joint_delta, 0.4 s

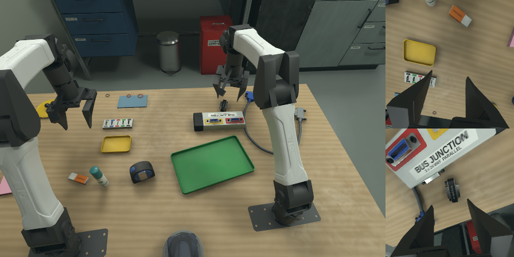R joints 6 51 47 77 93 30, 514 -243 45, 8 -5 -100, 41 91 -2, 75. L joints 1 30 72 84 89 -4, 397 296 102, -10 -2 -99, 7 100 -3, 75. Camera -86 -11 639, 61 -9 -79, -15 -99 0

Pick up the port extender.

R525438651378517520500
